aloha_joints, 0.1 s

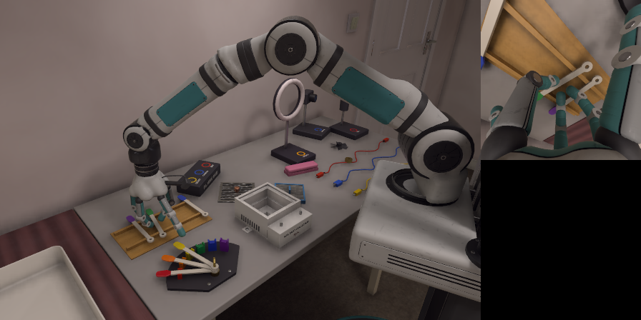R joints -17 52 76 0 53 -41, 679 188 34, -1 0 -100, 53 85 0, 19, tips 0 -18 146, 113 -37 129, 10 14 147, -10 14 147, -113 -37 129. Torso joints 608. Base. Camera 119 756 611, 41 -79 -46, -89 -46 0
[-0.292, 0.905, 1.323, 0.006, 0.917, -0.723, 0.12, 0.000, -0.018, 0.146, 0.113, -0.037, 0.129, 0.010, 0.014, 0.147, -0.010, 0.014, 0.147, -0.113, -0.037, 0.129, 0.608, 0.000, 0.000, 0.000]

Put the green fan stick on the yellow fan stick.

[-0.292, 0.925, 1.318, 0.006, 0.901, -0.724, 0.07, 0.000, -0.014, 0.146, 0.113, -0.037, 0.129, 0.007, 0.010, 0.147, -0.007, 0.010, 0.147, -0.113, -0.037, 0.129, 0.608, 0.000, 0.000, 0.000]
